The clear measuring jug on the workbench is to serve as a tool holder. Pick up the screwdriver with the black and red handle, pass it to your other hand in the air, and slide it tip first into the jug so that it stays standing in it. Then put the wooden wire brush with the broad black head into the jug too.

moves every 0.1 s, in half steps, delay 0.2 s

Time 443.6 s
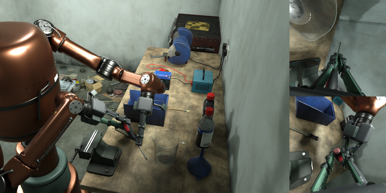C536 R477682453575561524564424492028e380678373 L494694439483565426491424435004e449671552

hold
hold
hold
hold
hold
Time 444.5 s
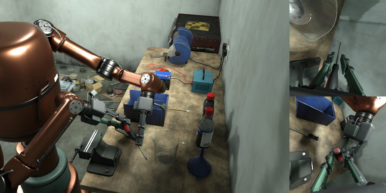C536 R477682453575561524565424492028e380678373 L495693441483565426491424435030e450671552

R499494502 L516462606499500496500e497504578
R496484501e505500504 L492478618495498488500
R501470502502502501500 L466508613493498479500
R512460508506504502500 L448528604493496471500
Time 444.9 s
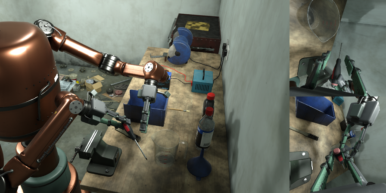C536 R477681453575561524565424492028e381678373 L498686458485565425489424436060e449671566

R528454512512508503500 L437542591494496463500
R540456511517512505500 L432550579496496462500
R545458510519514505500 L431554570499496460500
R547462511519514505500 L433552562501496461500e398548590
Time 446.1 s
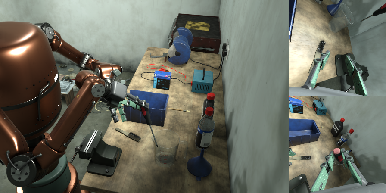C536 R499661459573562528567441454028e404673389 L467710495539560430449451430060e400693615

R553472513521514508500 L465528538521492469500
R553474513521514508500 L469524537523492469500
R554476513521514506500 L471522536525492470500
R555480511519516505500 L473518536527492470500e424526491
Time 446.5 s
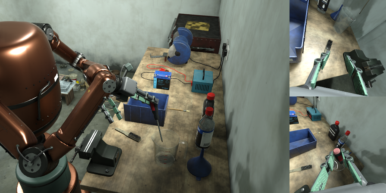C536 R509656462572562529565452441028e411670396 L460715502555558440444472422060e386695619

R549486511519514507500 L477514529524492473500e388552456
R535498508515512506500 L483508522520492479500e335580400
R522506504512508503500 L489506518516494486500e324578370
L494504513e380548400
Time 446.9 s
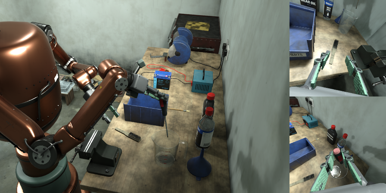C536 R518654464572563530562463431028e416667402 L456718507567556451444494417060e367703612

L498502508505498497500e447518452
L501502502e487504488
Le497500497
hold
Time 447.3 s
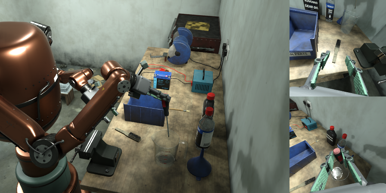C536 R519655464572562531560465429028e416668403 L456718509569556455446500416060e352709600

hold
hold
R500498500
L498498499
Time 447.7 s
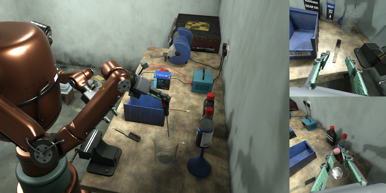C536 R519655464572562531560464429028e416668403 L455718509570556455446500416060e352709600

hold
R499498498 L499498498
hold
hold
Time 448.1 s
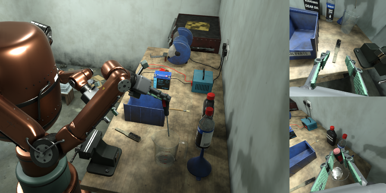C536 R519654464572562531560464429028e416668403 L455718509569556455446500416060e351709599

R498524501
R498548501
R498580501e470548504
R500592500e465554507
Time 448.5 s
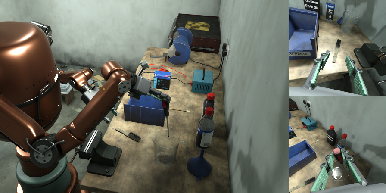C536 R519658464572562531560465429028e415670402 L455718509569556455446499416060e352709599

R500604500e460556508
R500602500500500500500e459552505
R498600499e461548506
R498594499e465542507
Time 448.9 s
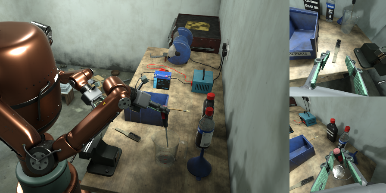C536 R519676464572562531561465429028e408680403 L455718509569556455446500416060e352709599

R498580499e469534506
R500566500e476526506
R498546499
R498532499500500500517
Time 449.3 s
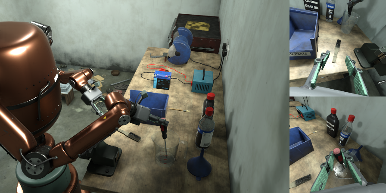C536 R519691464572562531561465429028e402687405 L455718509569556455446500416060e352709599

R500514500
R500506500
hold
hold
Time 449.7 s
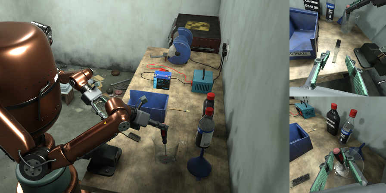C536 R519696464572562531561465429039e400688405 L455718509569556455446500416060e352709599

hold
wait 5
R501500502
hold
hold
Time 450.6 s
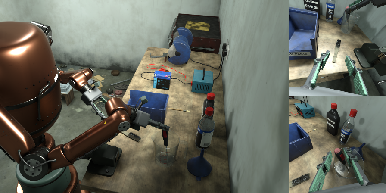C536 R519696464572562531561465429045e400688405 L455718509569556455446500416060e352709599

hold
R483484493500500500515 L503508497500500500486e491504487
R465468484 L507518496e487508478
R440452471 L513530491e485510471
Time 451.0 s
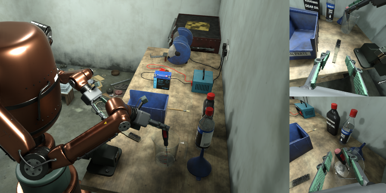C536 R519695464572562531561465429045e400688405 L455719509569556455446500416059e351709599

R421444463 L516536488e488510470
R408444458 L518542486e490510468
R398452455 L520544487e492510471
R395460452 L517542490e494508476
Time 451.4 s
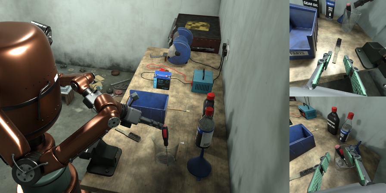C536 R506686458573562531560464429060e394689397 L458725507569556455446499416046e349711593

R394466450 L513538491
R392472447 L508530494
R392476447e425504450 L505520497
R392474449e422502453 L502510499
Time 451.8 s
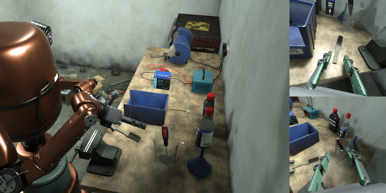C536 R486679449573561531560464429060e382690386 L461732505569556455446499416046e349712590

R396474450e425498456
R412476459e437492460
R434480469e452492470
R464488482
